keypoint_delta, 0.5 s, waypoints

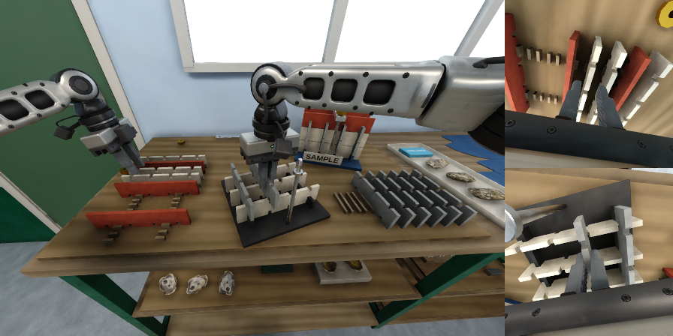R 34 257 304, -1 100 -1, -94 -1 -35, 7. L -325 270 385, 21 98 1, -5 0 100, 24. Base. Head 10 36. Camera 1213, 0 58 81, 100 0 0

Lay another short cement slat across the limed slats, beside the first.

R499516500496500497508500503 L500500500 E500500
